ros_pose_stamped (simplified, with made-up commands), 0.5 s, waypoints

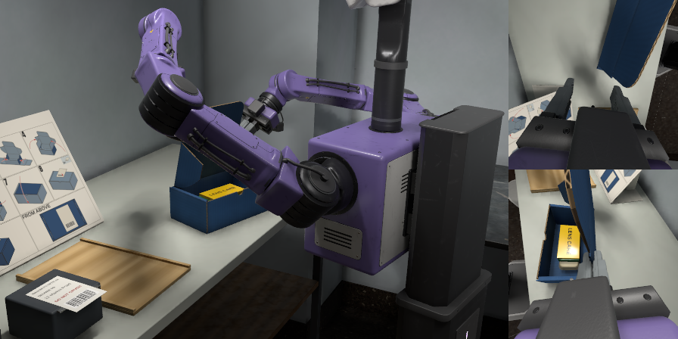R 504 -46 1004, 18 77 -61, 95 2 30, 6. L 536 159 1106, 12 -16 -98, -99 -2 -12, 65. Base. Camera -559 1136 1475, 61 -72 -33, -76 -65 1
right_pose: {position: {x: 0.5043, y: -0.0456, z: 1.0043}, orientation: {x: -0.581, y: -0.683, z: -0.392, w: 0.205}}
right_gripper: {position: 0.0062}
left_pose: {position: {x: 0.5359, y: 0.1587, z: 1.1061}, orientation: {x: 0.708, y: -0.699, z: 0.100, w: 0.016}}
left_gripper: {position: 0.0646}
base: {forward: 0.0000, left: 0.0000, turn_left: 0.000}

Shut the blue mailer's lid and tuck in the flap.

right_pose: {position: {x: 0.5000, y: -0.0458, z: 1.0013}, orientation: {x: -0.572, y: -0.688, z: -0.405, w: 0.189}}
right_gripper: {position: 0.0001}
left_pose: {position: {x: 0.5165, y: 0.0667, z: 1.1125}, orientation: {x: 0.716, y: -0.697, z: 0.023, w: -0.021}}
base: {forward: 0.0001, left: 0.0000, turn_left: 0.000}
